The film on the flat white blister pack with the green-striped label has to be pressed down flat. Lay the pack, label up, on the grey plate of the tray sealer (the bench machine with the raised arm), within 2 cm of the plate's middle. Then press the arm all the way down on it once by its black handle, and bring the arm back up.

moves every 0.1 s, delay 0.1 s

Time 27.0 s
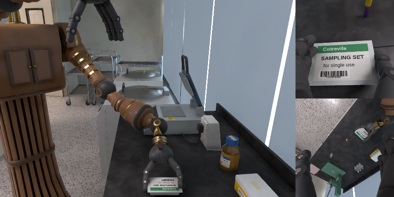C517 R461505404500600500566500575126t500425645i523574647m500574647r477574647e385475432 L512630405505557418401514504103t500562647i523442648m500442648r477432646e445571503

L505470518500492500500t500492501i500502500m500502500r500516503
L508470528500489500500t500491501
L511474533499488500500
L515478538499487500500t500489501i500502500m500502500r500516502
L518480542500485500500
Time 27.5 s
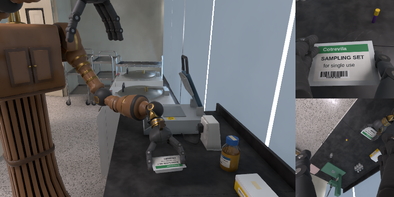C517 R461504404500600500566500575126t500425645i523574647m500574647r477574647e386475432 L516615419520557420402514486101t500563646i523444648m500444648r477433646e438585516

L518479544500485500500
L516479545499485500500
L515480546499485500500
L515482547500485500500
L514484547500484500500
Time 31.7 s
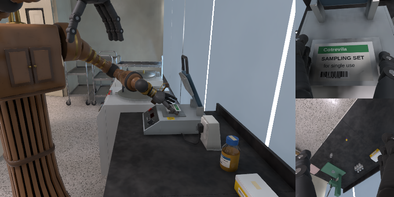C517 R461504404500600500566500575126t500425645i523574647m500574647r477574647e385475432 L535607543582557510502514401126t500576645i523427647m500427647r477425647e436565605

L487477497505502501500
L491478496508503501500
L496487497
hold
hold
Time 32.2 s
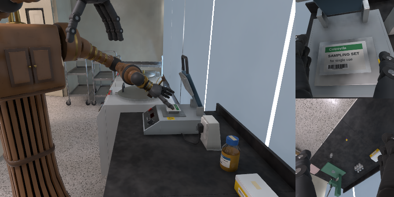C517 R461504404500600500566500575126t500425645i523574647m500574647r477574647e385475432 L530597541581557511499521402126t500576645i523426647m500426647r477426647e440555608

R499499501 L500499501
hold
L500499499501500500500
L500500498
hold
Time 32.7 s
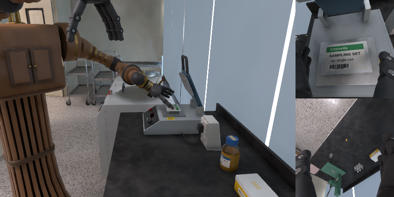C517 R461504404500600500566500575126t500425645i523574647m500574647r477574647e386475432 L530597542581557512499522402126t500576645i523426647m500426647r477426647e439556608

L499498499501500500500t500495500i500505500m500505500r500505500
L497490498504502501500t500488500i500512500m500512500r500512500
L494480497508503501500t500488500m500511500r500511500
R499499501 L492470496513505501500t500490499i500510499m500510499r500511499
L491465494515506502500t500493499i500510499m500510499r500511499
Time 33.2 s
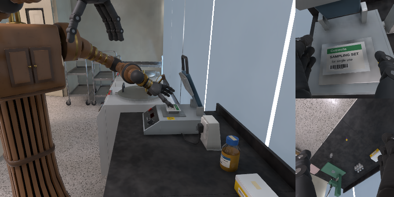C517 R461504404500600500566500575126t500425645i523574647m500574647r477574647e386475432 L529593540581557514496528404111t500566645i523437647m500437647r477436647e441556607

L491463493516506503500t500494500i500511500m500511500r500511500
L491462494516507503500t500494500i500512500m500512500r500512500
L493462496516508503500t500493500i500512500m500512500r500513500
L494463497515508503500t500492500i500512500m500512500r500512500
L496464498515508503500t500491500i500512500m500512500r500512500
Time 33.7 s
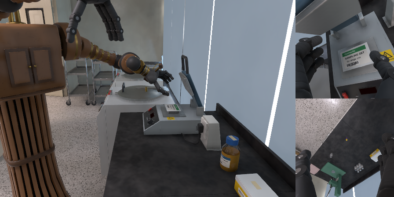C517 R461505404500600500566500575126t500425645i523574647m500574647r477574647e385475432 L524572537580557520481555419085t500557645i523454647m500454647r477454646e447550605

L498465498515508503500t500490500i500512500m500512500r500512500
L500466499515508503500t500489500i500505500m500505500r500505500
L501467500514509503500t500489500i500505500m500505500r500505500
L501468501514509504500t500490500i500504500m500504500
L501468502514509504500t500489500i500503500r500503500
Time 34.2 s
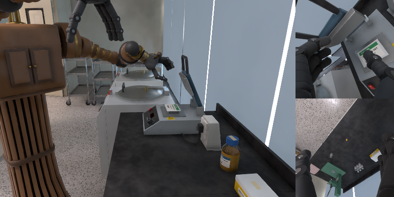C517 R461505404500600500566500575126t500425645i523574647m500574647r477574647e385475432 L523553536580556522465573441059t500543645i523467647m500467647r477467647e453546601

L503468502514510503500t500498500i500502500r500502500
R499499501 L505468503514510503500t500494498i500504499m500504499r500505499
L510471505514510504500t500498499i500501500m500501500r500501500
R500500500 L515475506514510504500t500493499i500502500m500502500r500502500
R501501500 L521480507513509504500t500498500i500499500m500498500r500498500
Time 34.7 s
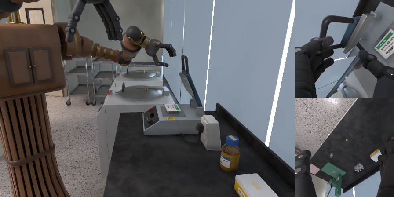C517 R461504404500600500566500575126t500425645i523574647m500574647r477574647e385476432 L526536537579556522450582471045t500534644i523471646m500472646r477472646e458544596

L523484508512509505500t500497500i500501500m500501500r500501500
L519488507509508504500t500500501i500499500m500498500r500498500
L513493505506506503500i500499500m500499500
L506496502503503501500
hold
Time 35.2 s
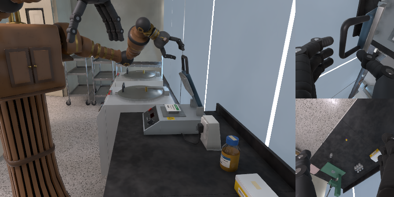C517 R461505404500600500566500575126t500425645i523574647m500574647r477574647e385475432 L537528541578559521440580495043t500532645i523471646m500471646r477471646e461543592

hold
R500500499 L501501500t500499500m500501500
L508505502t500490499i500509500m500509500r500509500
L515511504501500500500t500487499i500512500m500512500r500511500
L520515505t500488500i500512500m500512500r500511500
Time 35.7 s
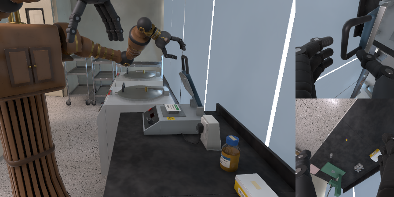C517 R461505404500600500566500575126t500425645i523574647m500574647r477574647e385475432 L538529541578559521440580496040t500530645i523472646m500472646r477472646e461544592

L522516505t500498500i500501500m500501500r500501500
L519514504t500494498i500502499m500503499r500503499
L515511503t500499500i500501500m500501500r500500501
L508506502t500495499i500504500m500504500r500503500
L500502500t500492498i500505499m500505499r500505499
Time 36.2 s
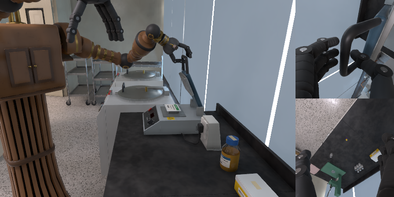C517 R461505404500600500566500575126t500425645i523574647m500574647r477574647e385475432 L549537544578559521440580496019t500519644i523482646m500482646r477481646e460547590

L487504499501499498500t500499501i500502500m500502500r500503500
L474508499502497497500t500499500i500501500m500501500r500502500
R499499501 L464515499503496496500t500495498i500503499m500503499r500503499
L457521498503496495500t500502501i500500501m500500501r500503499
L455526497503496496500r500504499
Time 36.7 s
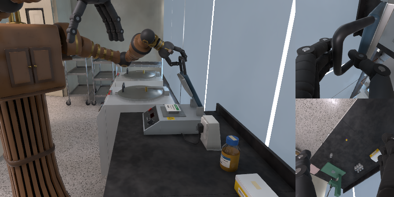C517 R462505404500600500566500575126t500425645i523574647m500574647r477574647e385475432 L540542543580555526444583497012t500515644i523485646m500485646r477481647e457544597

L456530497502496496500r500505499
L460534498501497496500t500502501m500501500r500507499
L463537499501498497500m500501499r500508498
L466539499500499497500r500510498
L469541499499500497500m500501499r500510497
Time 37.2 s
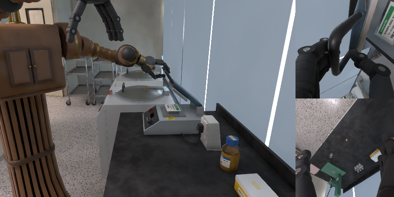C517 R461505404500600500566500575126t500425645i523574647m500574647r477574647e385475432 L518559542582547532451587498015t500517645i523485647m500484647r477479648e449547605

L472544500499501497500r500511497
L476546501499502497500
L480546501499503498500r500511497
L484544501498504498500
L489537501498504498500r500510497
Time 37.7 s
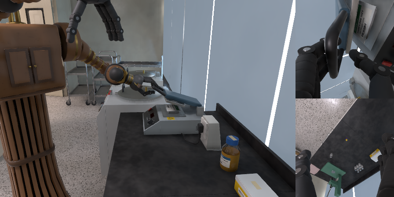C517 R461505404500600500566500575126t500425645i523574647m500574647r477574647e385475432 L504583541586543529456590498016t500517645i523485647m500484647r477483647e429570605

L493530501498504499500m500502500r500509497
L495527501498503499500
L495526501498503500500r500509497
L495524501498503500500
L495520502498503499500r500508497
